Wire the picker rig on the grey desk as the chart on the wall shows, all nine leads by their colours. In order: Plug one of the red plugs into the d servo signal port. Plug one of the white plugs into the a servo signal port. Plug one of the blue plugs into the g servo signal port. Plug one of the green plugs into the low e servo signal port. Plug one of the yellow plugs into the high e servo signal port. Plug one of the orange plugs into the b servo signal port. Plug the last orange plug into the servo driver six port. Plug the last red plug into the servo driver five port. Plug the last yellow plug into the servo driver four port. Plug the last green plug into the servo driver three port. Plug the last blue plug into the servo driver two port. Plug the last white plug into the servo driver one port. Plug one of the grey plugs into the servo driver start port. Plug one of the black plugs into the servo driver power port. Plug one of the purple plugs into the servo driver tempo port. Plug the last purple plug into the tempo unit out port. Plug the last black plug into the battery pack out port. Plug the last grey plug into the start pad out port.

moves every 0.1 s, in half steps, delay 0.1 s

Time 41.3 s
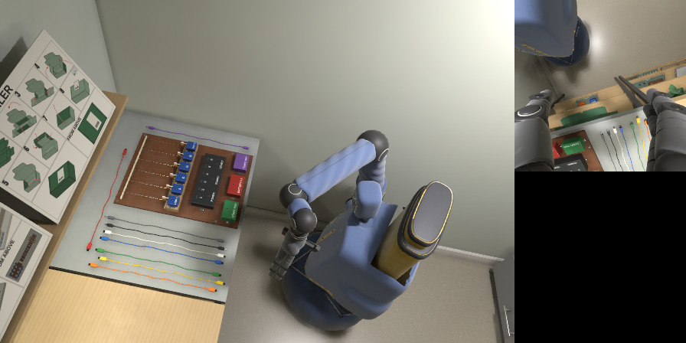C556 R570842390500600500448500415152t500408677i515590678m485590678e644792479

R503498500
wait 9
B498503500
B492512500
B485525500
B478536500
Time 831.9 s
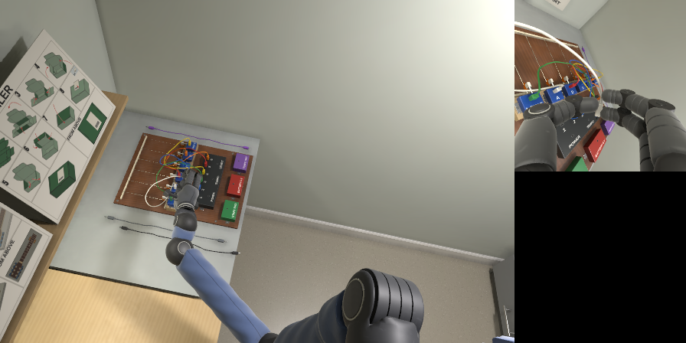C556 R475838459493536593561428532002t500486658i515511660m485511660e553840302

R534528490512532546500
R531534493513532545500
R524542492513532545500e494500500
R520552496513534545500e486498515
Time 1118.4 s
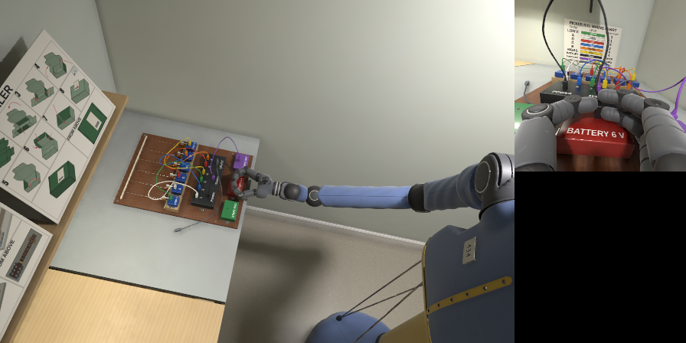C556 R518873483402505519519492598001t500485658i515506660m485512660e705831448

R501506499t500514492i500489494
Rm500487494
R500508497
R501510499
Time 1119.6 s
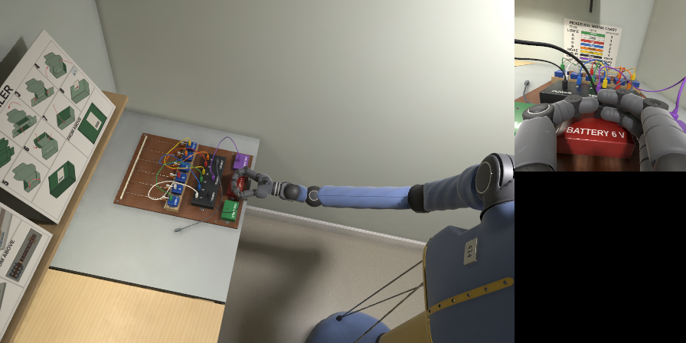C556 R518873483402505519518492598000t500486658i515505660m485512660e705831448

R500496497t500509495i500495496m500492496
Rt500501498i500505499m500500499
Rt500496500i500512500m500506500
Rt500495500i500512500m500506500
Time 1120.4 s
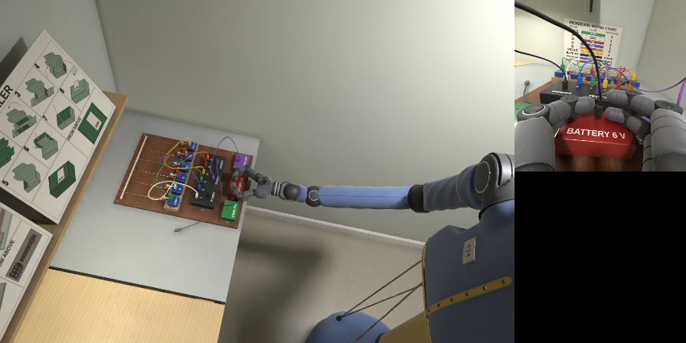C556 R518873483402505519518492598017t500480659i515519660m485519660e705831448

Rt500501500i500499500m500499500
hold
R503496497
R506496497t500498500i500501500m500502500
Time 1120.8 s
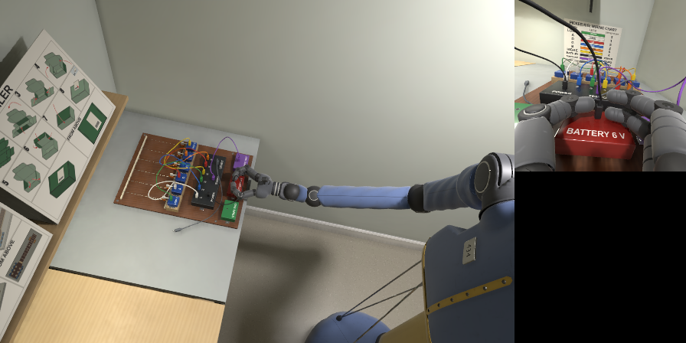C556 R518873483402505519518492598015t500480659i515519660m485518660e705831448

R511494497
R518490495
R531488493i500501500e529492510
R541488491
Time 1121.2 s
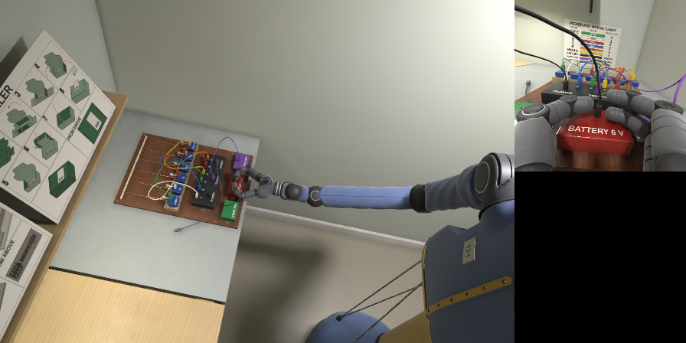C556 R521872483402505519519492598019t500478659i515519660m485520660e709830449

R529490492
hold
hold
hold
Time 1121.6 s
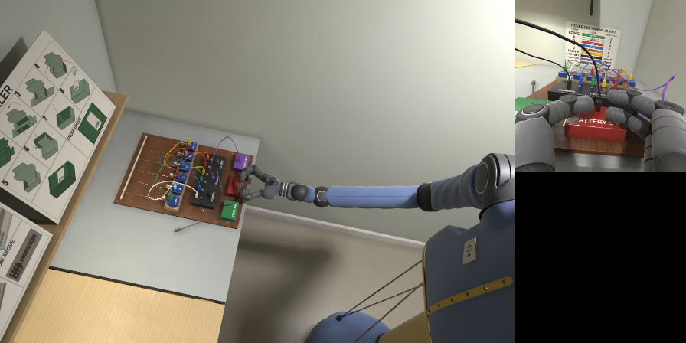C556 R525871482402505519518492598019t500478658i515520660m485520660e713830449

R523488483497506497500
R544478464493512493500
R543474433488514492500
R523470407487512493500e529518437
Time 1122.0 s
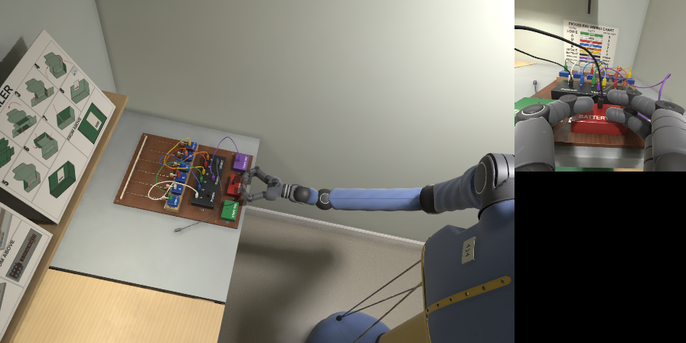C556 R531869477403509524523495597019t500478658i515520660m485520660e720831443

R498476390486508492500e504524433
R477482386484506494500e485528431
R460482387483506495500e466532428
R452482390480506495500e454530423
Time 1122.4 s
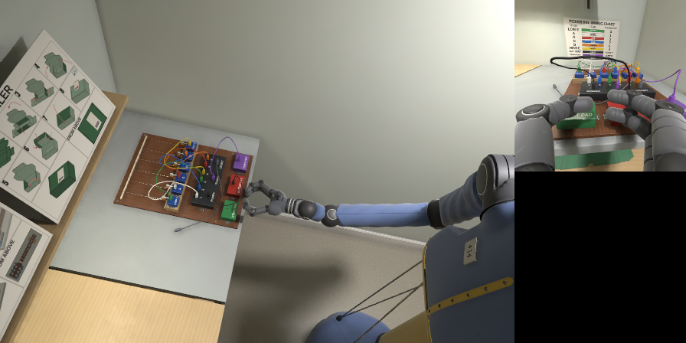C556 R529865455406517528529504596019t500478658i515520660m485520660e718837427

R443480393476508494500e441532413
R435476399470512494500e425532401
R427476408462518494500e409530386
R425476422456524495500e396522374
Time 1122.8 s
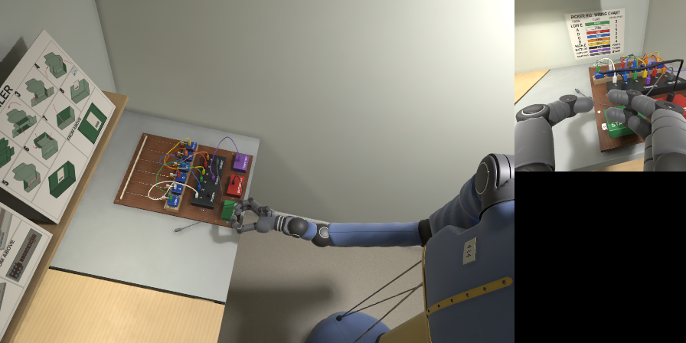C556 R516862433409527531537522590019t500478658i515520660m485520660e703844406

R428480439455528496500e392512373
R436482454455532496500e392502378
R443484467455534496500e392494387
R449486475456534498500e395488422
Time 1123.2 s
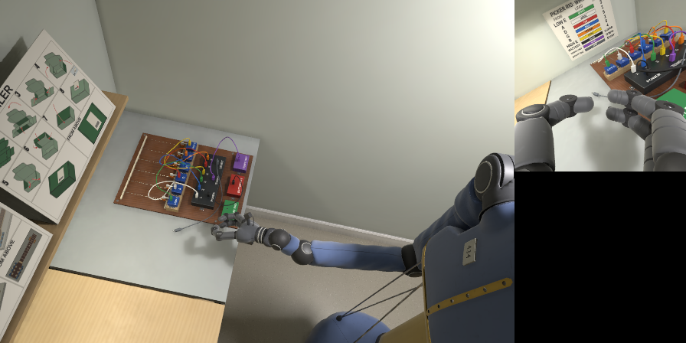C556 R503859423415539537552545572019t500478658i515520660m485520660e686845386

R453490483456536498500e398486469
R456490489457536499500e398484498
R459492492457536499500e398482510
R459494495459538497500e397480517
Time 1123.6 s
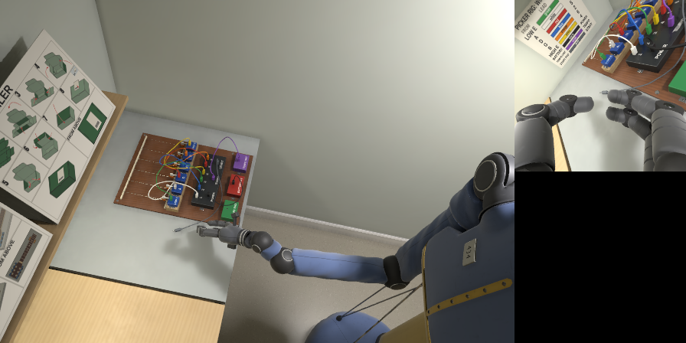C556 R491857419427554542568565534019t500478658i515520660m485520660e661842377

R462496497459538497500e396476521
R462498500457538496500e398470507
R463500501459538495500e399464494
R463502501459538495500e399460494
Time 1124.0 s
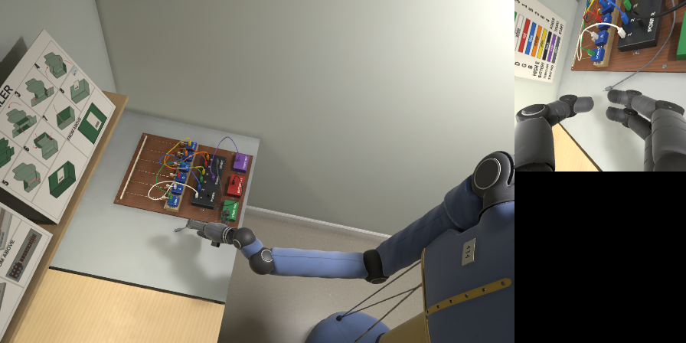C556 R483858419439568542572569493019t500478658i515520660m485520660e640836378

R465508506460538493500e399456488
R465512508460538493500e399450477
R466516510460538490500e397444479
R468520511460538487500e395438487
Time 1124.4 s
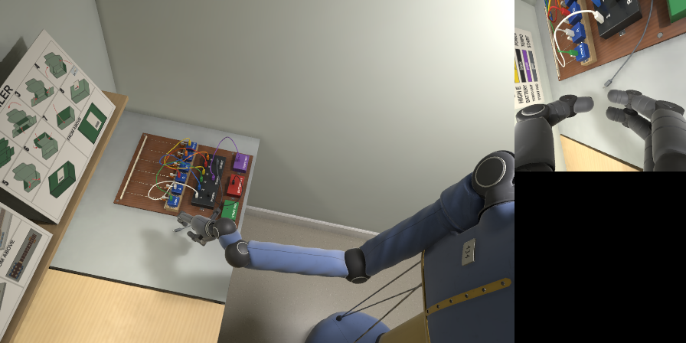C556 R475862421453581534567558454019t500478658i515520660m485520660e621826374

R468528514461538486500e394432497
R469536515463538485500
R471542520465532476500
R474544519468526470500
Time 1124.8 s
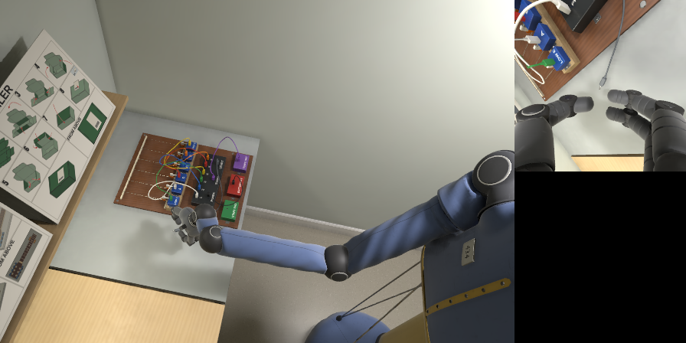C556 R469870424470593520554534423019t500478658i515520660m485520660e599811375

R478540518472518469500
R486536515478510468500
R492524512483504474500
R496514507488502481500
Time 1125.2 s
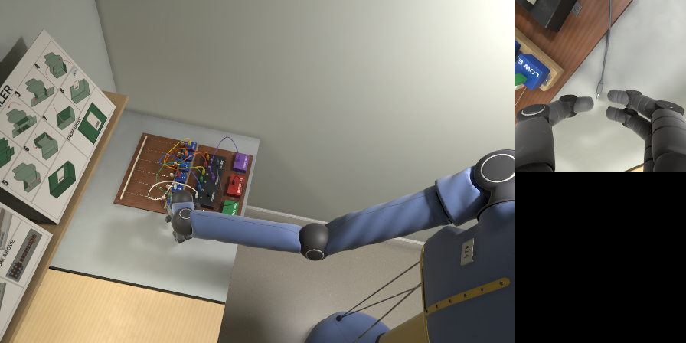C556 R464880427494600504549507413019t500478658i515520660m485520660e578791387

R501506501
R503498497497500497500
R506496497
hold
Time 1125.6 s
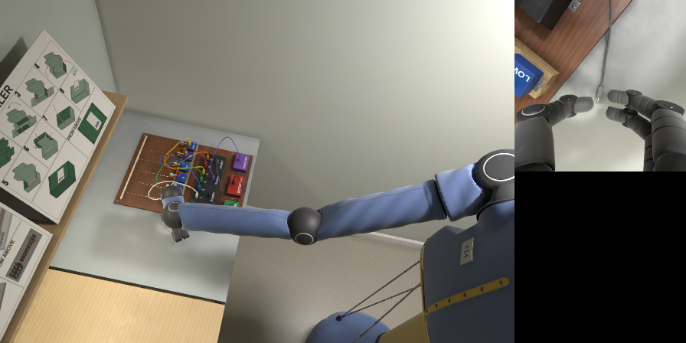C556 R464882428500600500549500413019t500478658i515520660m485520660e574785390

hold
hold
hold
R506496500
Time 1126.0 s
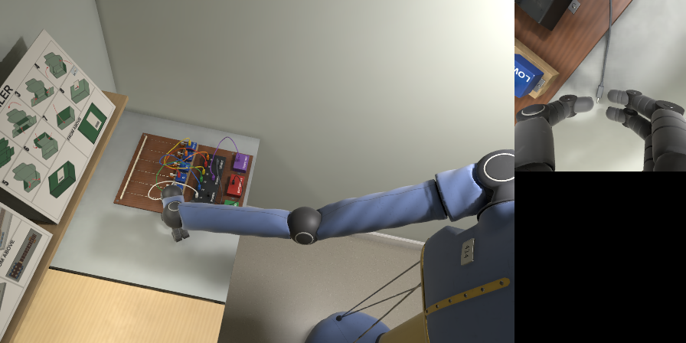C556 R464882428500600500549500413019t500478658i515520660m485520660e574786390

R506496500
hold
hold
hold
R507498501e492486503
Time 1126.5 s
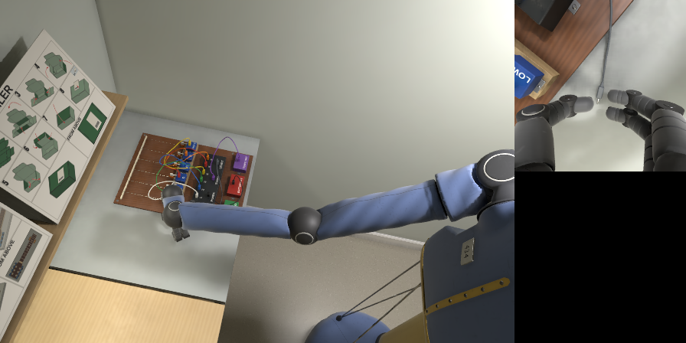C556 R464882428500600500549500413019t500478658i515520660m485520660e575786390

R511502502e490486502
R511502502e490488502
R510502501e492490503
R510500501503498500500e496492504
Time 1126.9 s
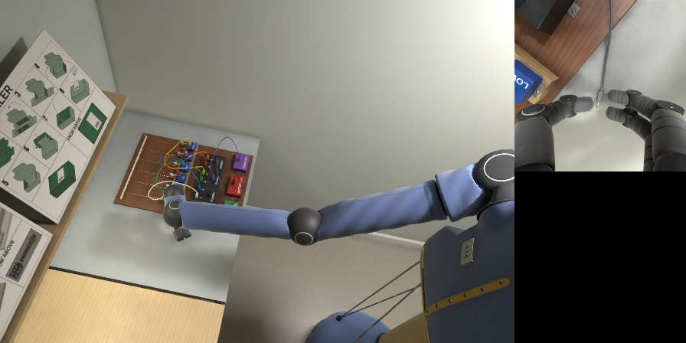C556 R466883429500600499549500413019t500478658i515520660m485520660e574786389

R511502502
R511502502
R511502502
R510500504
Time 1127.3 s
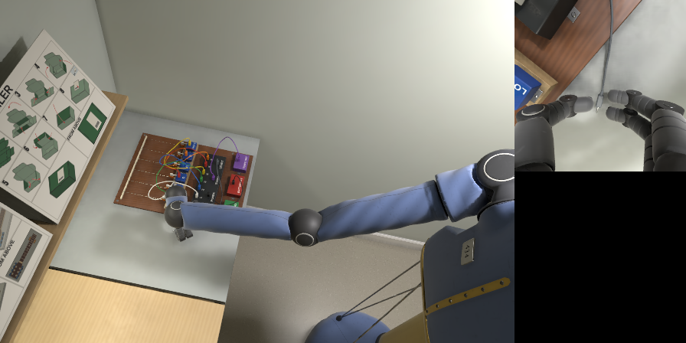C556 R467884430500600501549500413019t500478658i515520660m485520660e576787389

R510500504500498500500
R510500504
R510502501
R504504498
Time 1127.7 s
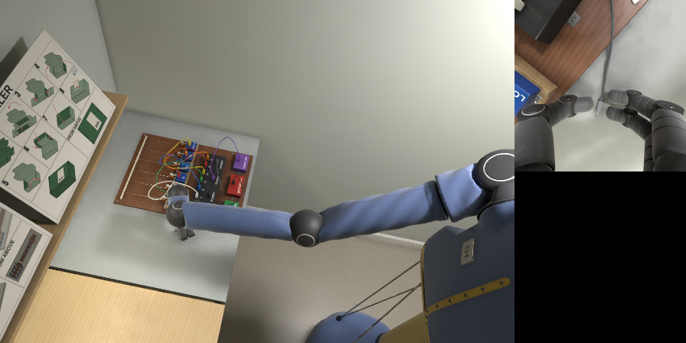C556 R469885431500600500550500414019t500478658i515520660m485520660e577789389

R501504496
R498504496
R498504496e485480505
R498502496e482476505
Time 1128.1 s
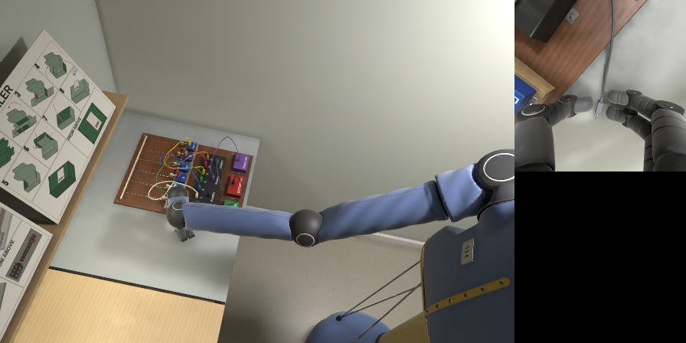C556 R468887430500600500550500413019t500478658i515520660m485520660e576787389

R500502494e485478505
R500502494
R500504494
R500504497
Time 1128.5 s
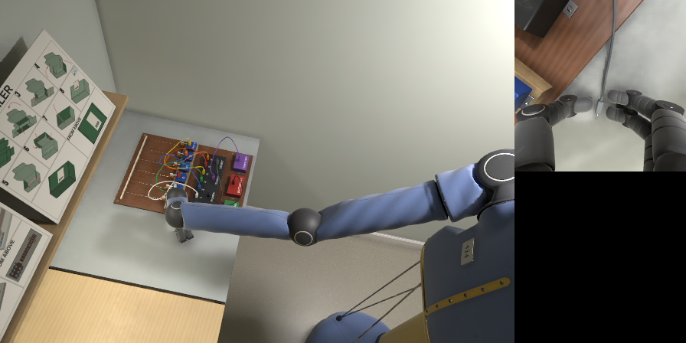C556 R467889430500600500550500414019t500479658i515520660m485520660e574785389

R504496498
hold
hold
hold
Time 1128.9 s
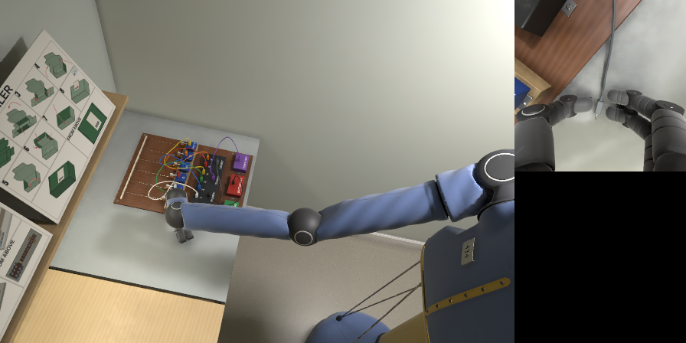C556 R467889430500600500550500414019t500479658i515520660m485520660e574785389

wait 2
R506496500t500502500i500498500m500498500
R507498501t500505500i500495500m500495500
hold
Rt500504500i500495500m500496500
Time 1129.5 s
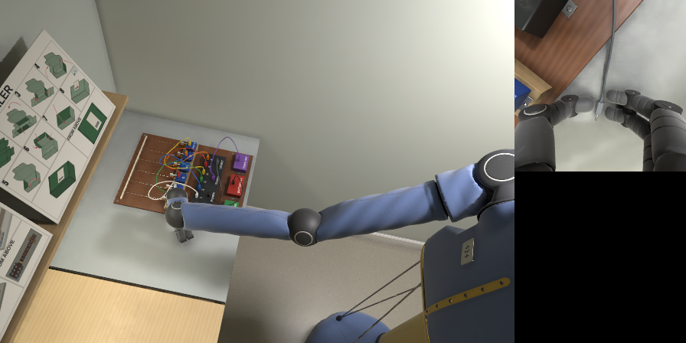C556 R468889430500600500550500414011t500482658i515516660m485516660e575785388

Rt500503500i500495500m500496500
R503500500t500503500m500496500e488482510
Rt500498500i500495500m500496500e483478509
R504500498t500499500i500499500m500499500
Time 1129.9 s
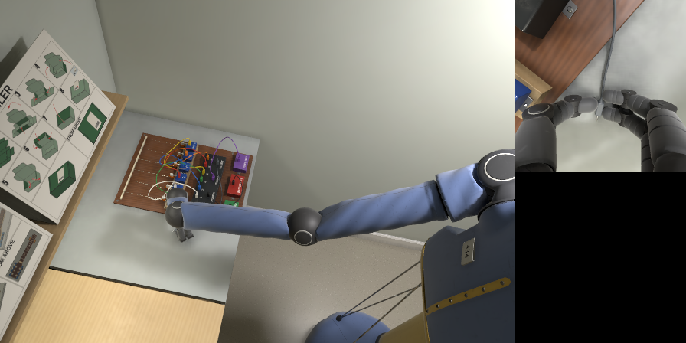C556 R468889430500600500550500414006t500484658i515512660m485513660e573784388

R504500498500500500500t500502499i500498499m500498499
R503500500t500505498i500498499m500498499
R503496500i500497499
R503492500m500497499
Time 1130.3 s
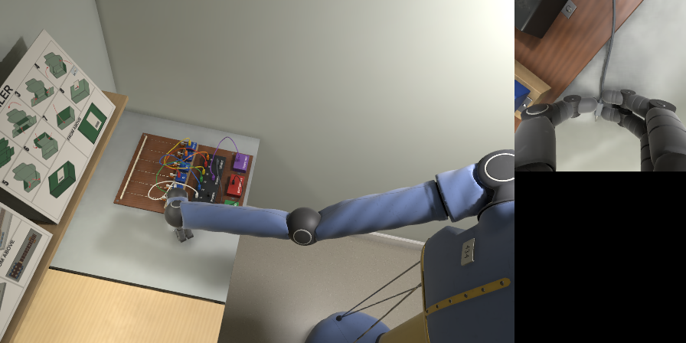C556 R468889430500600500550500414005t500485658i515512659m485512659e573784388

R503484500t500504499
R504478498
R503472497t500503499i500498499m500498499
R503474497
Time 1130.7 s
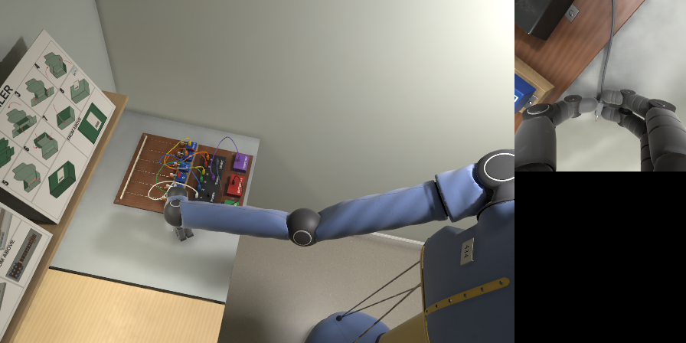C556 R468886430500600500550500414005t500485658i515512660m485513660e574784387

R501480499m500497499
hold
hold
hold
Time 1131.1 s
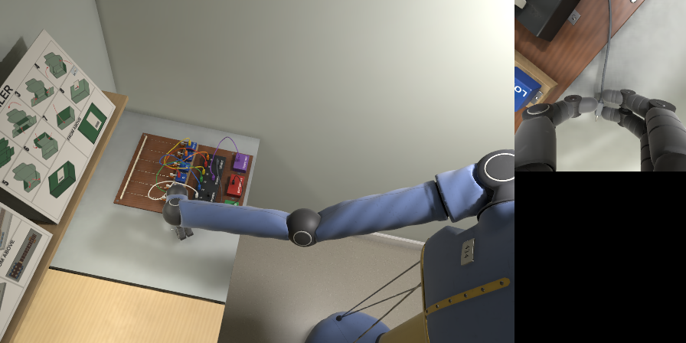C556 R468884430500600500550500414005t500485658i515512660m485513660e573784387

hold
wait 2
Re499498513
R503496500e505506515
Re509512514
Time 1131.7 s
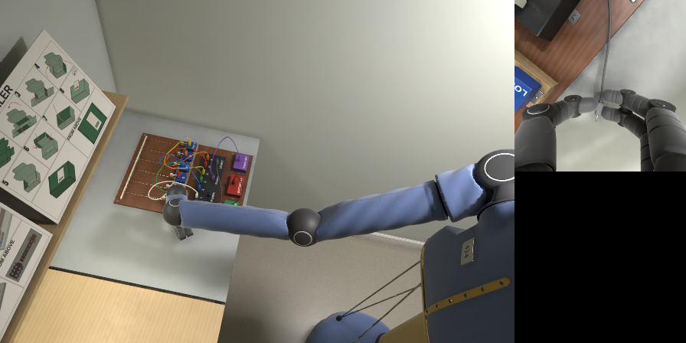C556 R468884430500600500550500413005t500485658i515512660m485513660e574785388

R506492497503498506500
R510484493508496515500
R512474487515492525500i500497499
R515468487521490530500t500504498
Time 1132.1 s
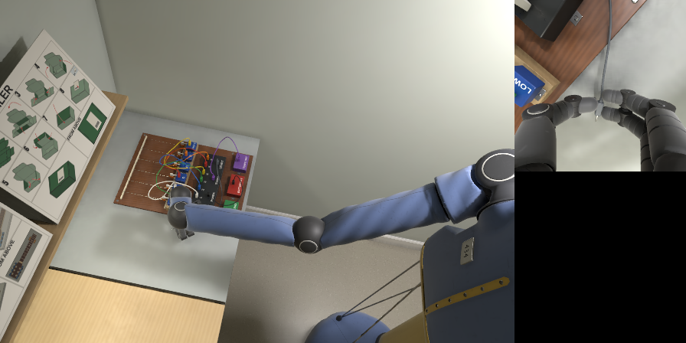C556 R468881429490599505552510415005t500485658i515512660m485513660e583797381

R519464488524484530500t500505498i500496498m500496498e599592439
R522460488529474527500e612596470
R524462486535466524500e614592494
R523464483538462518500e609582508
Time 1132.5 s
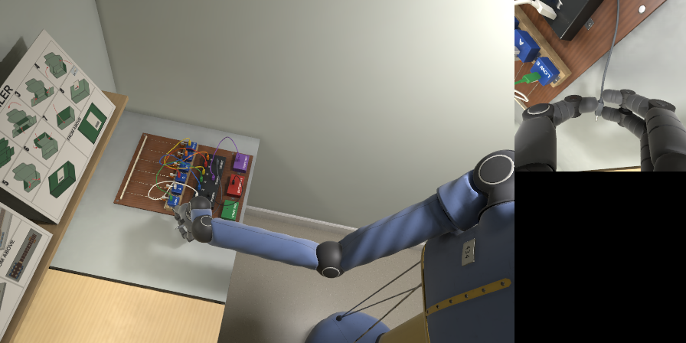C556 R472873427469593521562537430004t500485658i515512660m485513660e606816374

R525468482540460515500e599568510
R525474485540460513500e592558512
R525478485540460510500e590550515
R525480488541460508500e585544511
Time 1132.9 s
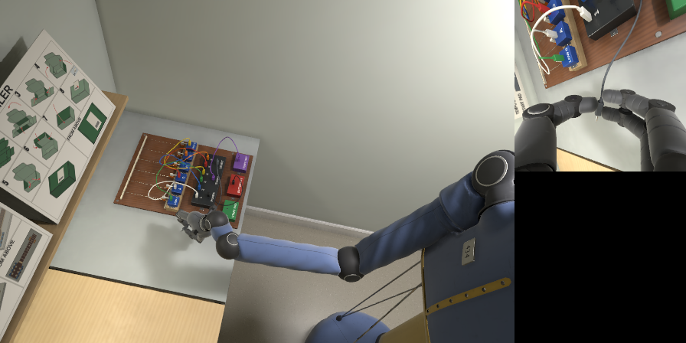C556 R476868425455583534572556459004t500485658i515512660m485513660e622827376

R525484488543460507500e584538512
R526488489543460507500e585538529
R528490490544460505500e587536547
R529492492544460505500e584530559
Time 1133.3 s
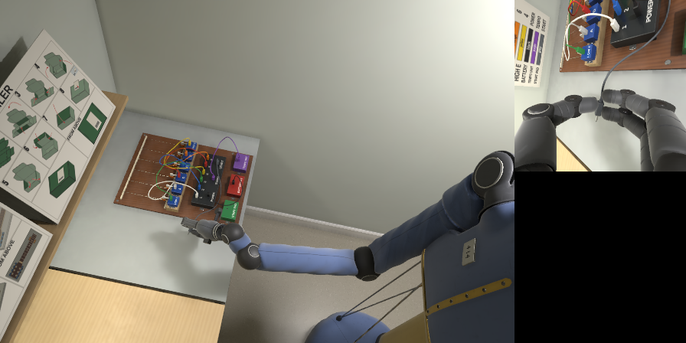C556 R482864422440568542576565505004t500485658i515511660m485513660e644837383

R528494493544462505500e583524566
R530496495543462504500e579520573
R532498494544462502500e577516582
R532498497545462504500e576510589
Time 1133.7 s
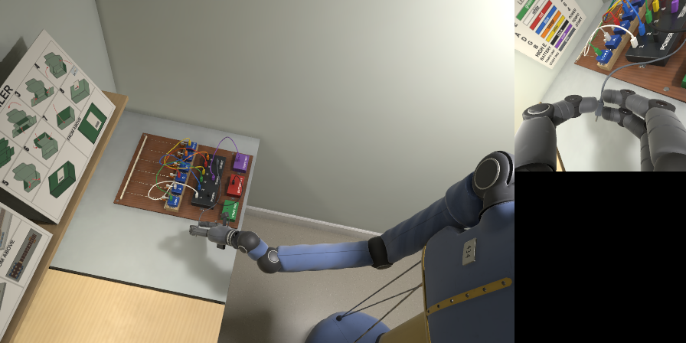C556 R488863421427553543568558545004t500485658i515511660m485513660e660842398

R534500499544462505500e576504595
R535500500544462505500e573496600
R538502503546464507500e569490605
R540504507547464508500
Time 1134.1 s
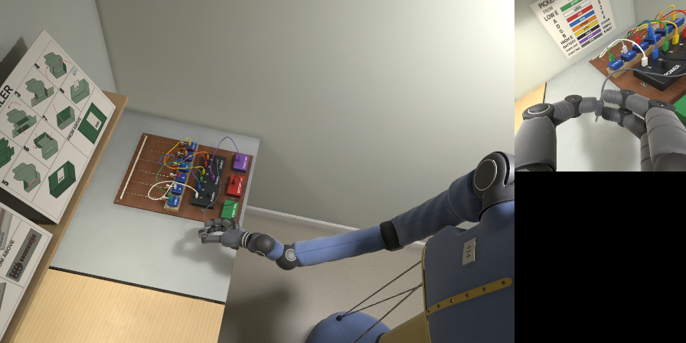C556 R495863421415537537551539577004t500485658i515511660m485513660e675841417

R543504512546464509500
R547504517546466509500
R552504526547468514500
R554508539547468517500e554454615
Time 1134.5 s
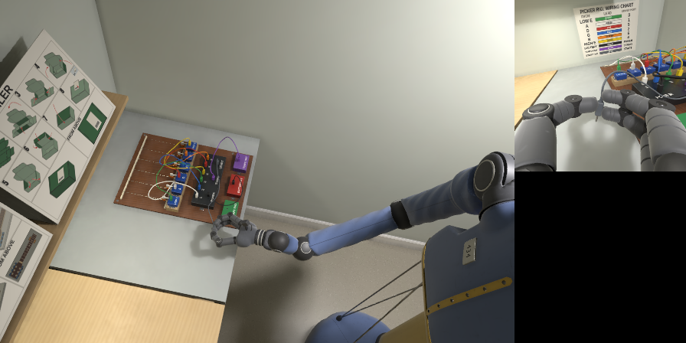C556 R503864423407523527531515594004t500485658i515511660m485513660e685838433

R556508560545476519500e547452606
R554508588538488521500e540462578
R545506596529500521500e529478546
R528502588518508516500e512490517
